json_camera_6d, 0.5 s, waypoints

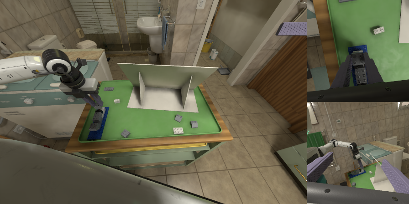R 294 -138 182, -97 -13 20, 24 -48 84, 128. L -295 8 537, -1 50 87, 100 -5 4, 31. Base. Head 15 50. Camera 499, 0 -64 -77
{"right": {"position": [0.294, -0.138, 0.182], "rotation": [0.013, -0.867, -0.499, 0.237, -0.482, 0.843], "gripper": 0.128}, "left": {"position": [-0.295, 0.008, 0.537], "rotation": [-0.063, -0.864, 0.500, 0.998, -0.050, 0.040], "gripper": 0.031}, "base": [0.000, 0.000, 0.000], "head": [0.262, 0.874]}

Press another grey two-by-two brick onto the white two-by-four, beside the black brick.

{"right": {"position": [0.294, -0.138, 0.182], "rotation": [0.012, -0.866, -0.500, 0.235, -0.483, 0.843], "gripper": 0.128}, "left": {"position": [-0.294, 0.021, 0.551], "rotation": [-0.063, -0.864, 0.499, 0.998, -0.050, 0.040], "gripper": 0.000}, "base": [0.000, 0.000, 0.000], "head": [0.263, 0.874]}
